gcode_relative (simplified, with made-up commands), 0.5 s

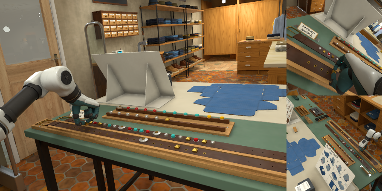R 403 -309 40, -4 6 -100, 100 -5 -4, 3, tips 18 34 106, 19 58 108, 7 45 62, -10 43 56, -22 42 51. Base. Camera -117 -906 343, 81 52 -27, 51 -85 -10

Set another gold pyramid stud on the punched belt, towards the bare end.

G91 G1 X-1.1 Y14.0 Z-9.7 A1.6 B0.1 C-0.5 S0.1
